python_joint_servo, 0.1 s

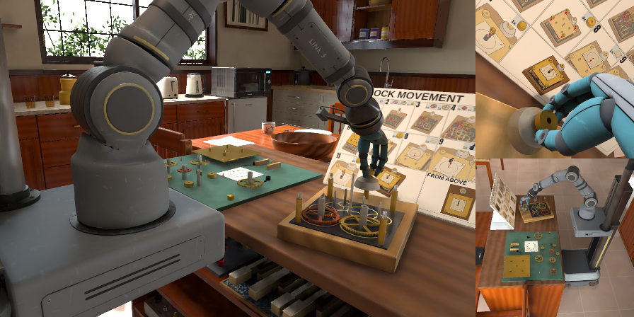R joints 7 33 -12 99 44 16 -46, 572 -123 99, -1 1 -100, 99 -14 -1, 15, tips 13 27 104, 20 56 105, 6 53 105. Torso joints 595. Base. Camera -147 -468 323, 66 71 -26, 74 -68 1
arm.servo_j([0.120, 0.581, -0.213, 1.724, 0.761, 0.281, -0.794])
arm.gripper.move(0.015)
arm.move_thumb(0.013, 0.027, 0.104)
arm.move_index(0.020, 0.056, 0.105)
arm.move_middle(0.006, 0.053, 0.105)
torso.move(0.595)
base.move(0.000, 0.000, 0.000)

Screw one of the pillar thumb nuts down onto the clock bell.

arm.servo_j([-0.478, 0.757, -0.833, 1.725, 0.669, 0.330, -0.006])
arm.gripper.move(0.000)
arm.move_thumb(0.015, 0.042, 0.099)
arm.move_index(0.019, 0.048, 0.103)
arm.move_middle(0.005, 0.046, 0.102)
